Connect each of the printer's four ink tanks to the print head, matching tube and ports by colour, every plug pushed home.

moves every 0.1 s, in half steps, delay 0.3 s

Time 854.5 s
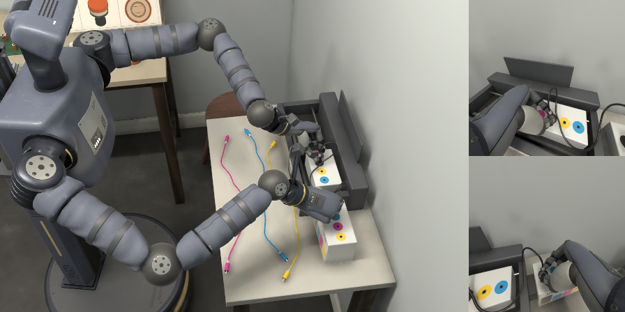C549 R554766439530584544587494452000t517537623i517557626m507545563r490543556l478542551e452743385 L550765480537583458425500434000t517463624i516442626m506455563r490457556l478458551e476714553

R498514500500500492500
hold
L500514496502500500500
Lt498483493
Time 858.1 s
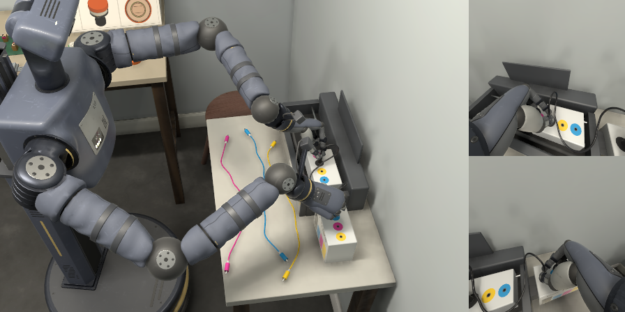C549 R555762439526585547588500452000t515537624i516553626m506543573r490540566l479539559e454740386 L551762479535585461425500434000t515461625i516444626m507456573r490460565l479461559e477711552

Rt501511496m500500497l500500498 Li502512496m500500497
Rt501512496i502486495m500500497r500500497l500501498 Lt501486495i502514495m500500497r500500497
R500502500t501514495i503485494m500500497r500500497l501501498 L500504498t501485495i503515495m500500497r500500497l500500498
R502506500m500500497l500501498 L500508498i503515494m500500497l500500498
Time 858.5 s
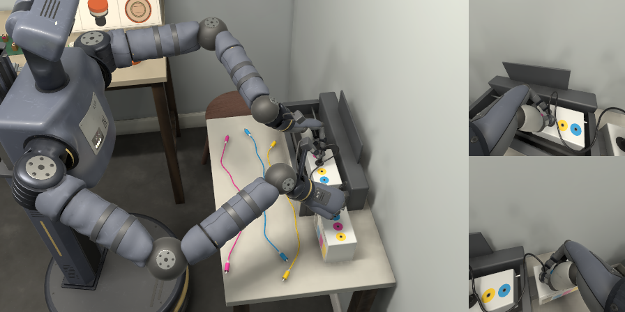C549 R555762439526585547588500452000t515537624i516553626m506543569r490540561l479540555e454740386 L551762479535585460425500434000t515460625i516444626m507456569r490460561l479460555e477711552

R502512500m500500497r500501497l500501498 L498514498m500500497r500499497e500498500
R502520500e498502498 L500522498
R502528500m500501498l500501498 L500530498m500499498l500499499
R502536498498500502500r499501499 L502538498
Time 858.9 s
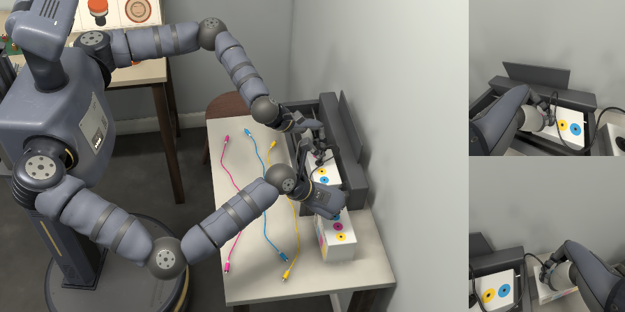C549 R555762439526584547588500452000t516537624i518552626m506543566r491540559l479541553e454740386 L551762479535585460425500434000t516460625i517444626m507456566r491460559l479460553e477712552

R502542498 L502546500r499499499
R504548498 L504550500
R506542498t500513496m500501499r500502499 L504544498r499498499l500499499
hold
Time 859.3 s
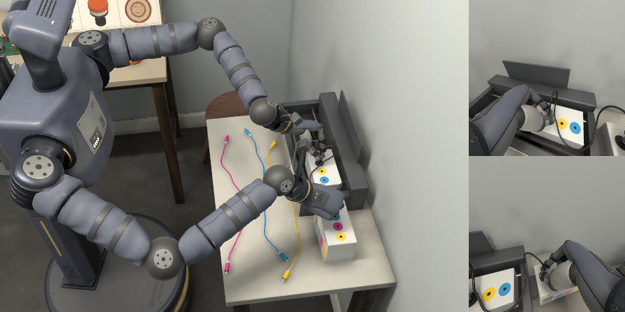C549 R555763440527584547588498452000t516538624i519552626m506544563r490541557l478542551e454741386 L550763479537584460425501434000t517460625i518445626m507455563r491459557l479459552e477712551

R506540496
hold
L504542498
R506528496 L504530498
R504512498 L504514498
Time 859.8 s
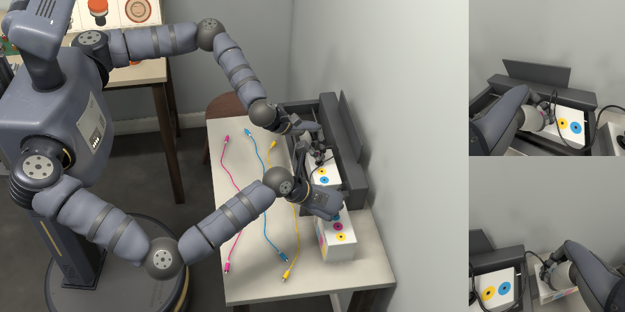C549 R555764440528584547588498452000t517539624i519552626m506545562r490543556l478542551e454742386 L550764479537583460425502434000t518460625i518444626m507455563r490457556l478458551e477713551

R504500498 L502502500
R502492500 L500492500
R500490500 L500492500
Rt501510496i500487495 L500492500
Rt501506498i500491497
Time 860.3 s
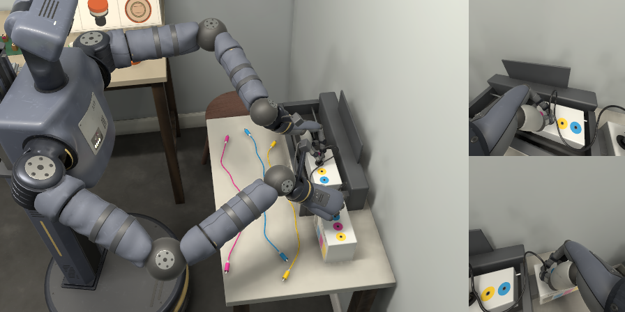C549 R555764440526585547588500452000t516539624i519552626m506545562r490543556l478542551e454741386 L550764479536585460425500434000t517460625i517444626m507455563r490457556l478458551e477712552

Rt501505499i500493498m500500501r500499501l500500501
Rm500499502l500499501
Rm500499503r500499502l501499502
R498494500
